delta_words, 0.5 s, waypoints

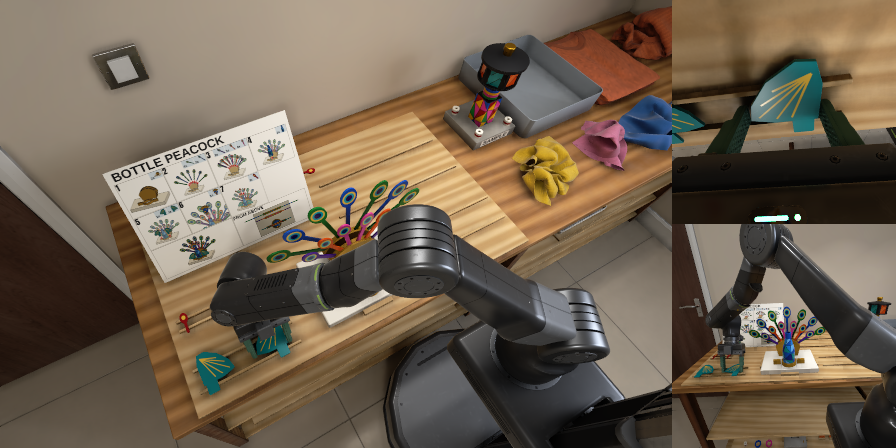R -132 918 256, 15 94 -31, 90 0 44, 73. Base. Camera 944, 1 85 53, 100 -2 0

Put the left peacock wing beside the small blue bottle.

R right 1 up 18 away 2 tipnear 1 tipleft 4 close 5 B500500500
